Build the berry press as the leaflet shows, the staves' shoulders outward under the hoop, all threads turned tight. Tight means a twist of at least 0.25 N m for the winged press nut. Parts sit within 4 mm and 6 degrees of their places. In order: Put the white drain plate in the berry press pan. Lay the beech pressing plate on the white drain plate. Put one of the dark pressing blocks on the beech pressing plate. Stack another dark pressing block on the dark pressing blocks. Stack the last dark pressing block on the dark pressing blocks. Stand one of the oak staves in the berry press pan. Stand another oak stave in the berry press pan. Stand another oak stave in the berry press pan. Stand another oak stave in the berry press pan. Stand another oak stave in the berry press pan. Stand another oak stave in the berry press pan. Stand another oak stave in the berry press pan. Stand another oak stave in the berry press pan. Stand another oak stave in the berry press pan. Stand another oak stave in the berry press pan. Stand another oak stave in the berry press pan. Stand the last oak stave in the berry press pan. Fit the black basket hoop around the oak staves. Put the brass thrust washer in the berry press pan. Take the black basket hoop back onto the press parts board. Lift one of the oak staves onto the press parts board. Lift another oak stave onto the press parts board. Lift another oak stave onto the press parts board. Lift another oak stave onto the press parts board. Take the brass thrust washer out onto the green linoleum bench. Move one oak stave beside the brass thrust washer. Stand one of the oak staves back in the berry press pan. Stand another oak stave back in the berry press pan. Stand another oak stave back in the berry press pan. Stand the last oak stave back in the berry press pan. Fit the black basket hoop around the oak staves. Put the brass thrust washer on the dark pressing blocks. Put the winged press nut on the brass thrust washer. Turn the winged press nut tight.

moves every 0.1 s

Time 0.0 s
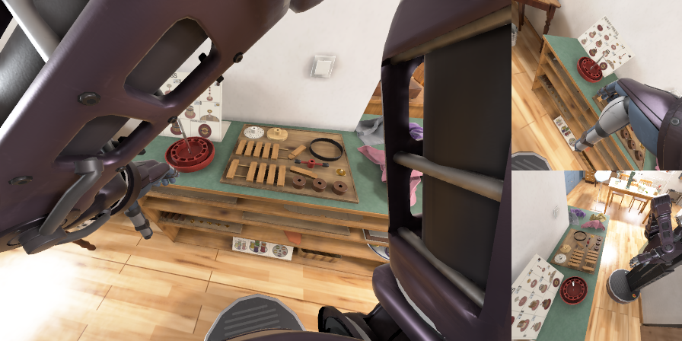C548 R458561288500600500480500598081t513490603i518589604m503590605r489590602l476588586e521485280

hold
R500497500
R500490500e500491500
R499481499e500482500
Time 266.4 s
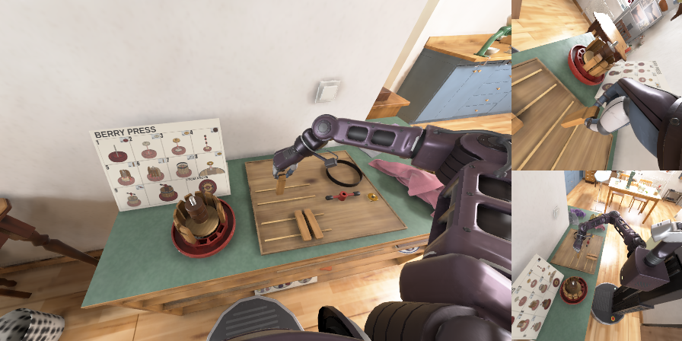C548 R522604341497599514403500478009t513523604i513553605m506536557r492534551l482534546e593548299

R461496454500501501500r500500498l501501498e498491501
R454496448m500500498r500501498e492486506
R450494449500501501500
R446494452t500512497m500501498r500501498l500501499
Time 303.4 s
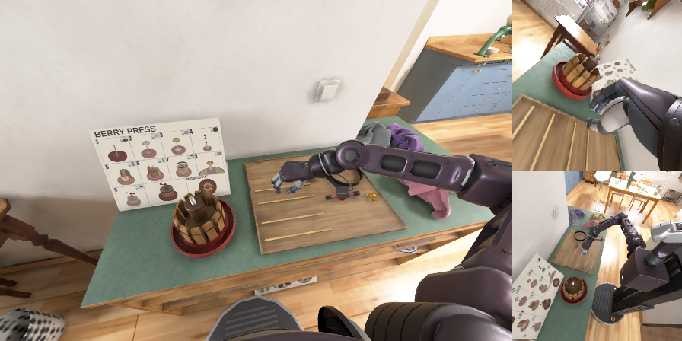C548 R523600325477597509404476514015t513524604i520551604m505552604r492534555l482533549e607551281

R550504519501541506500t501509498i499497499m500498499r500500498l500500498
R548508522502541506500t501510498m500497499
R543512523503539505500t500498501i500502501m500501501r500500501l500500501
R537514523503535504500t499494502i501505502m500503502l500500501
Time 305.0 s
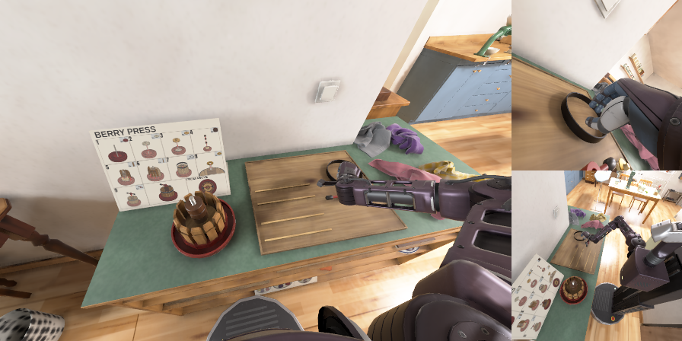C548 R585626363523586545542450576016t512525604i520553606m505553605r492534555l482533550e603559287

R506504505501508498500
hold
R499499500
hold
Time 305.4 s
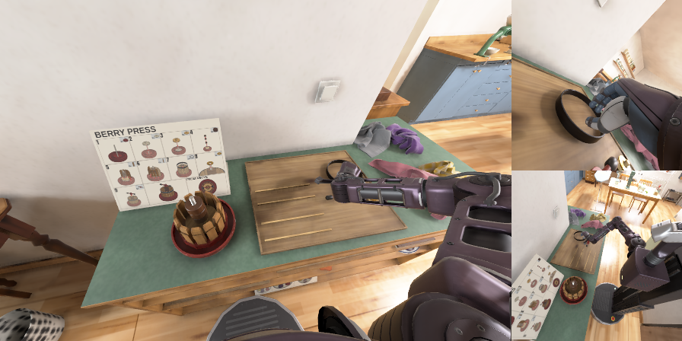C548 R587627365528586544546448572016t512525604i520553606m505553605r492534555l482533550e601560289

hold
hold
hold
R499499500
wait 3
R501506497
R502513495
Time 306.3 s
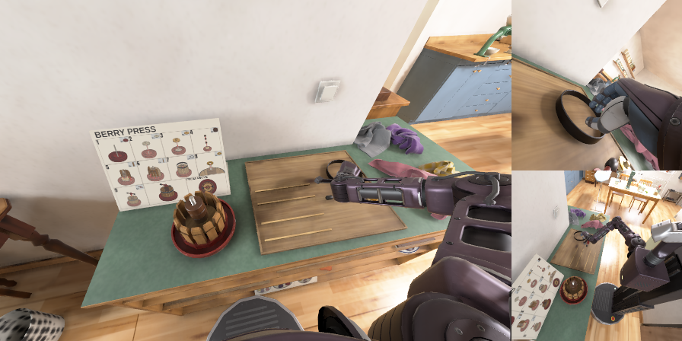C548 R587627365528586544546448572016t512525604i520553606m505553605r492534555l482533550e601561290

R502520493
R502524493
R501521495
R500514498
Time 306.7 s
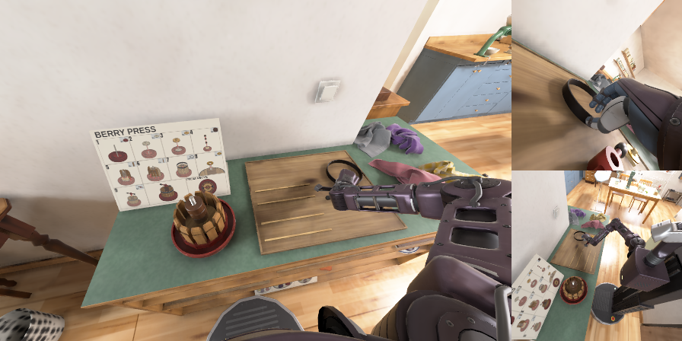C548 R588636363528586544546448572016t512525604i520553606m505553605r492534555l482533550e599564291

R499506499
hold
hold
Rt500503501i500494500m500495500
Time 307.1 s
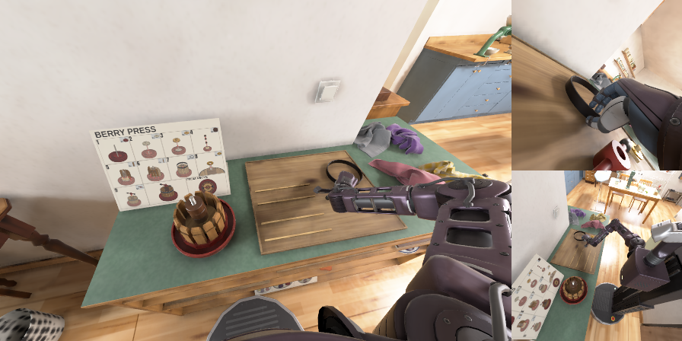C548 R588637363528586544546448572014t513527604i520553606m505553605r492534555l482533550e599565291

hold
Rt500504501i500493500m500495500
Rt500505500i500493500m500495500
Rt500506500i500494500m501495500
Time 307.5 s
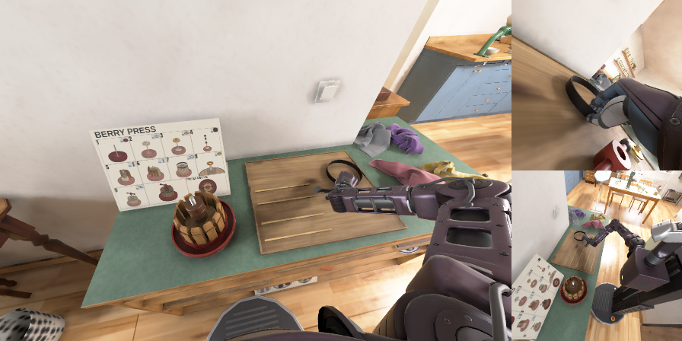C548 R588637363528586544546448572003t513531605i521547607m505547606r492534555l482533550e599565291

Rt500504500i499498499m500494500
Rt501513495i497491496m500495497l500500499
Rt503524488i496485493m499490493r500500497l500500498
Rt505532481i495481491m499486490
